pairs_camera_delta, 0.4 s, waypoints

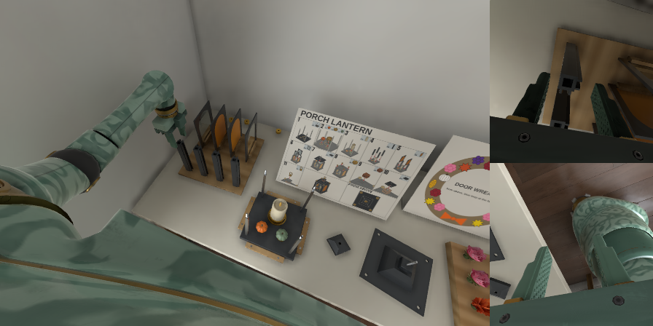R 326 428 428, 1 57 82, -51 71 -48, 48. L -231 -85 738, 0 58 82, 36 -76 54, 49. Base. Head 24 55. Camera 755, 0 -57 -82

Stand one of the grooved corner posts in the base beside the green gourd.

R: position x=+0 y=+0 z=+0 | L: position x=+0 y=+32 z=+44 rotation rx=+0.1 ry=+0.0 rz=+0.0 | head pan=+0.0 tilt=-0.1
